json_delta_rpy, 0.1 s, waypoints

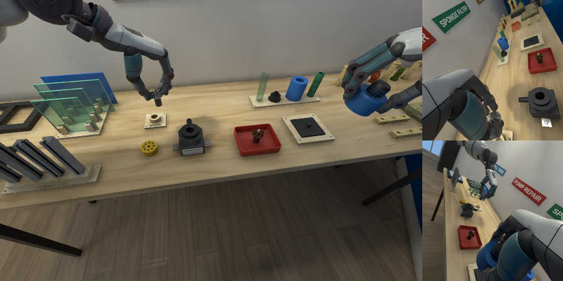R 578 -307 1046, 9 19 -98, 40 89 21, 49, tips 21 22 153, 30 93 155, 5 91 155. L 650 184 996, 0 0 -100, -70 72 0, 26, tips 21 -33 153, 30 -80 155, 6 -79 154. Camera 246 5 1264, 65 4 -75, 7 -100 0

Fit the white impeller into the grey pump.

{"right": {"position": {"x": -0.5, "y": 0.1, "z": -0.1}, "rotation": {"roll": -0.1, "pitch": -0.1, "yaw": 0.1}, "grip": 0.29, "thumb": {"thumb_x": 3.0, "thumb_y": 45.0, "thumb_z": -13.9}, "index": {"index_x": -0.5, "index_y": -29.4, "index_z": -8.0}, "middle": {"middle_x": 1.7, "middle_y": -16.9, "middle_z": -5.1}}, "left": {"position": {"x": -42.6, "y": -58.8, "z": 0.8}, "rotation": {"roll": 0.0, "pitch": 0.3, "yaw": -0.7}, "grip": 0.10, "thumb": {"thumb_x": 1.0, "thumb_y": -15.5, "thumb_z": -4.0}, "index": {"index_x": 0.0, "index_y": 11.5, "index_z": -3.0}, "middle": {"middle_x": 0.0, "middle_y": 5.5, "middle_z": -2.0}}}
